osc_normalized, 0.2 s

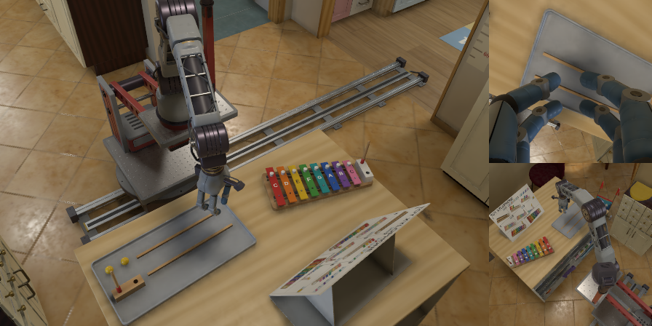R 867 -173 202, 1 1 -100, 48 -87 0, 20, tips 18 -18 147, 18 18 147, -18 18 146, -18 -18 147. Base. Camera 1509 -539 1204, -54 39 -75, 56 83 2

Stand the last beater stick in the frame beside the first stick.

[-0.018, -0.350, 0.001, -0.005, -0.002, -0.060, 0.68, 0.000, 0.000, 0.000, 0.000, 0.000, 0.000, 0.000, 0.000, 0.000, 0.000, 0.000, 0.000, 0.000, 0.000, 0.000]
